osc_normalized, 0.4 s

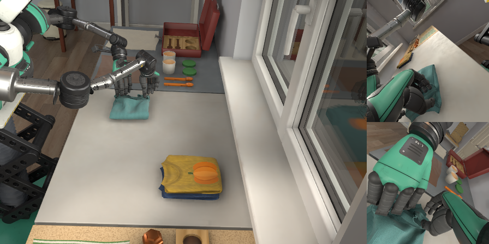R 560 162 43, -1 -9 -100, 7 99 -9, 20, tips 15 29 125, 21 64 125, 4 64 125, -12 64 122, -28 66 109. L 445 160 43, 4 -17 -98, -17 97 -18, 21, tips 15 -29 124, 21 -64 125, 4 -65 125, -13 -65 122, -28 -66 110. Base. Camera 649 -1189 870, 5 81 -58, 100 -2 6

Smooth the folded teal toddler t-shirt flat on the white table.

[-0.002, 0.088, 0.018, 0.087, -0.012, -0.006, 0.46, -0.002, -0.023, 0.004, 0.000, 0.023, 0.002, 0.000, 0.021, 0.003, 0.000, 0.022, 0.000, -0.001, 0.021, 0.000, 0.001, 0.084, 0.013, 0.104, 0.010, 0.001, 0.46, -0.002, 0.019, 0.002, 0.000, -0.022, 0.000, 0.000, -0.020, 0.000, 0.000, -0.018, 0.000, 0.006, -0.016, 0.000, 0.000, 0.000, 0.000]
